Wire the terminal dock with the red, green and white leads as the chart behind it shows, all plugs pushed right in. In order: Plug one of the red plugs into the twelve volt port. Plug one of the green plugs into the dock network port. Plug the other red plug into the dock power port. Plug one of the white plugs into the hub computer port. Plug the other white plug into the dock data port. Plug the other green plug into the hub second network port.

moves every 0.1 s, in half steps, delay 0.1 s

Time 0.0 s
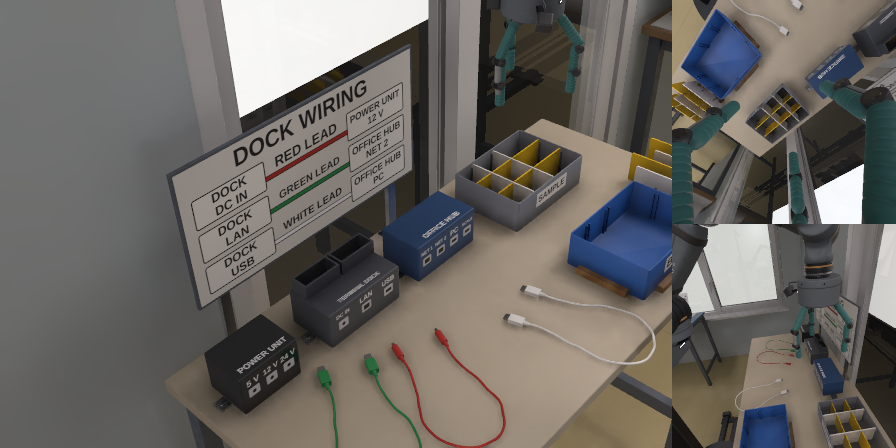C538 R567681571500600499428500431128e602589528

hold
B500503500
B500512502
B499523504
B499534505
B500544506
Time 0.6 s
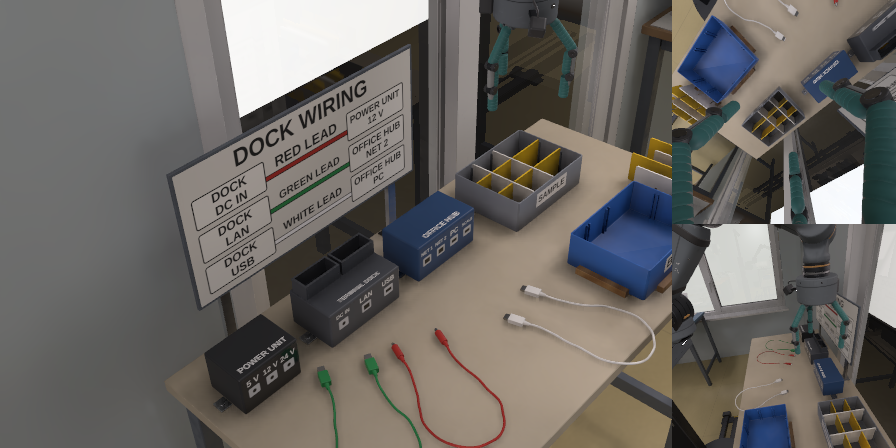C538 R560681564500600499429499430128e595589521

B500553508
B499558509
B499562509
B501564510
B502563510
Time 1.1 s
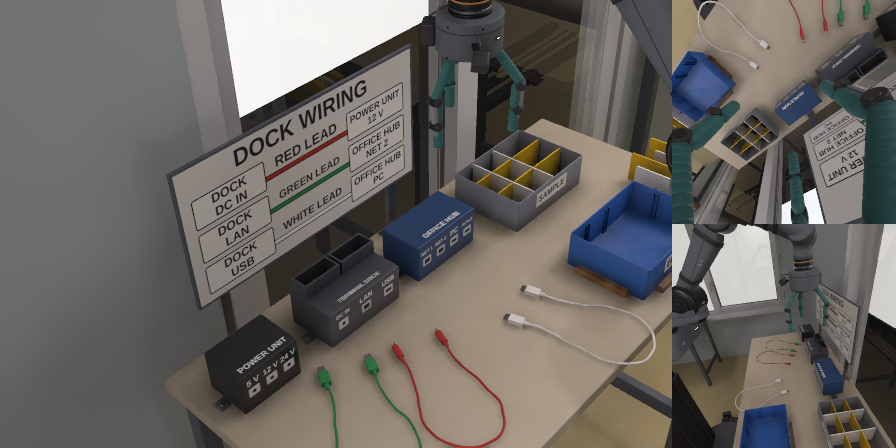C538 R529681534500600500431500427128e570589495

B501560509
B501556508
B502550508
B502542507
B502532505
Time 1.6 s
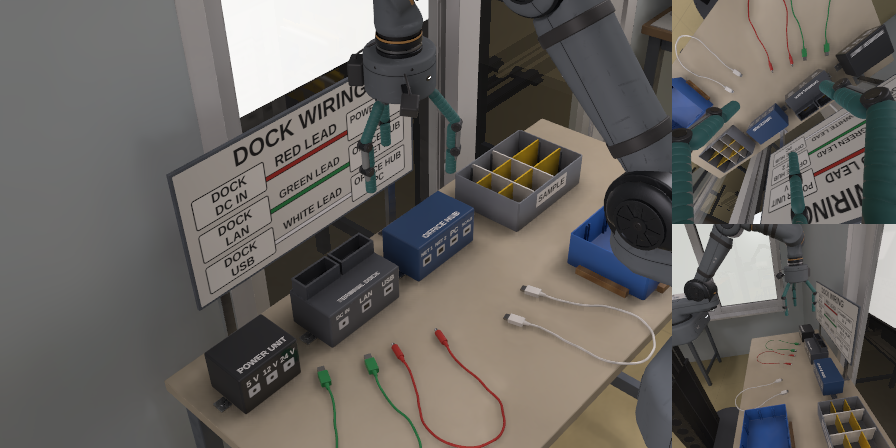C538 R506681510501600500434500425128e547589472

B501521503
B500510501
hold
hold
hold
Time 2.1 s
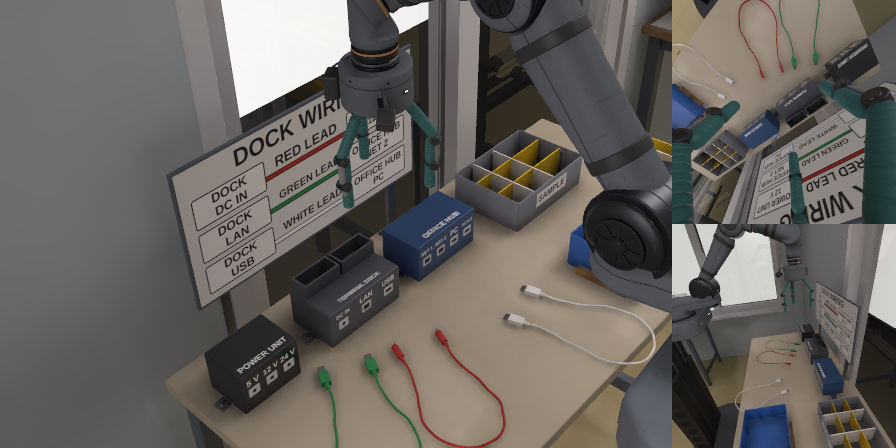C538 R504681508500600499434500425128e542589468

hold
hold
hold
hold
R500526497500498500460
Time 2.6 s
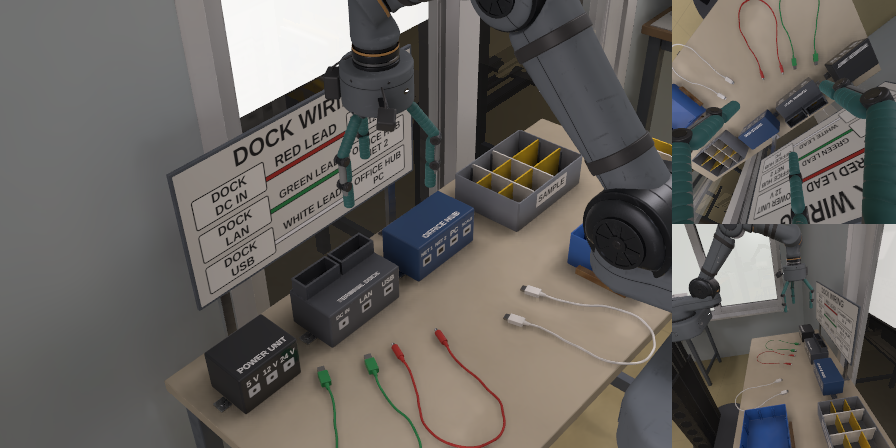C538 R503681508500600499434500425128e542589468

R499554493500494500460
R499572493500484500460
R498582491500472500460
R499588490501468501460
R499588490501466501460
